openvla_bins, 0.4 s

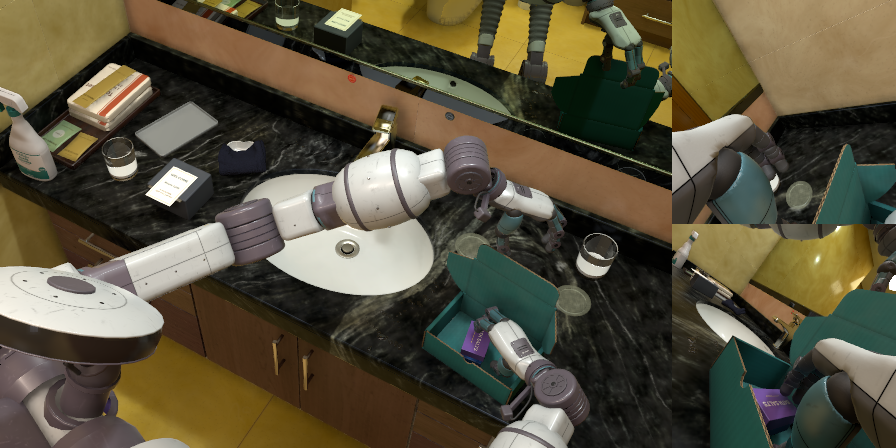R 332 265 1596, -14 21 97, -29 -94 16, 64, tips 21 17 153, 30 102 154, 6 102 154. L 387 45 1492, 14 72 68, -98 19 0, 67, tips 22 -14 153, 30 -102 155, 6 -102 155. Base. Camera 2242, 2 -65 -76

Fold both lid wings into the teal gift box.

128 128 128 128 128 128 161 129 125 128 128 128 128 128 128 128 121 135 121 127 128 129 145 128 128 128 128 128 128 128 128 128 128 128 128
